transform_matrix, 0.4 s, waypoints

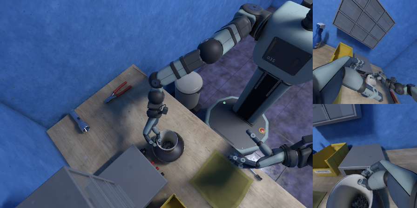R 705 -146 117, 14 81 -58, 96 -26 -13, 0, tips 12 33 104, 17 45 105, 4 45 105, -11 42 102. L 551 86 301, 9 -99 -11, -98 -11 18, 81, tips 13 10 103, 18 -89 104, 3 -89 105, -11 -90 102. Camera 810 54 896, -26 -39 -88, -72 69 -9
right matrix: 0.253 0.957 0.139 0.705 0.534 -0.258 0.805 -0.146 0.807 -0.130 -0.577 0.117; gripper: 0.000; thumb: 0.012 0.033 0.104; index: 0.017 0.045 0.105; middle: 0.004 0.045 0.105; ring: -0.011 0.042 0.102
left matrix: 0.186 -0.979 0.086 0.551 -0.097 -0.105 -0.990 0.086 0.978 0.176 -0.115 0.301; gripper: 0.081; thumb: 0.013 0.010 0.103; index: 0.018 -0.089 0.104; middle: 0.003 -0.089 0.105; ring: -0.011 -0.090 0.102

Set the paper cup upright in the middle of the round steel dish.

right matrix: 0.254 0.957 0.139 0.705 0.534 -0.259 0.805 -0.146 0.807 -0.130 -0.577 0.109; thumb: 0.013 0.035 0.104; index: 0.017 0.044 0.105; middle: 0.004 0.044 0.105
left matrix: 0.184 -0.979 0.086 0.550 -0.097 -0.105 -0.990 0.087 0.978 0.174 -0.115 0.301
